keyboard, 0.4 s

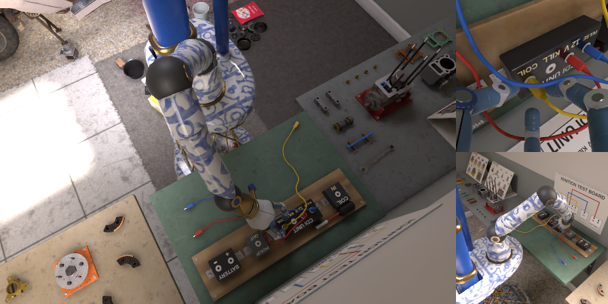R 139 932 136, 62 77 -16, 75 -64 -17, 33, tips 0 -24 146, 21 13 147, -21 13 147. Base. Camera 1013, -2 93 38, 100 2 0

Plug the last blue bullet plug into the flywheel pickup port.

> a64 r44 w21 k4 q4 j10 x3 thumb 0 2 0
